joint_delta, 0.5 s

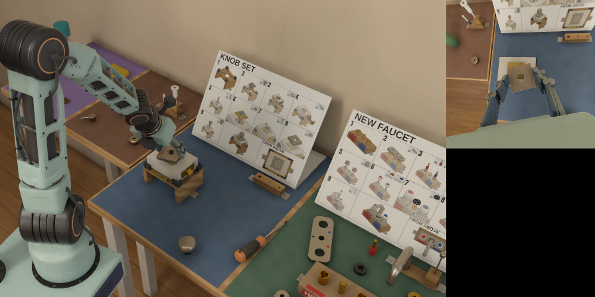R joints -21 7 -26 139 -130 -8 -55, 470 -18 977, 50 2 -87, 5 -100 1, 61. Torso joints 358. Base. Camera -475 -615 1963, 68 31 -66, 42 -91 1

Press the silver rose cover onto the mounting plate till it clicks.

R154619210440384491878491
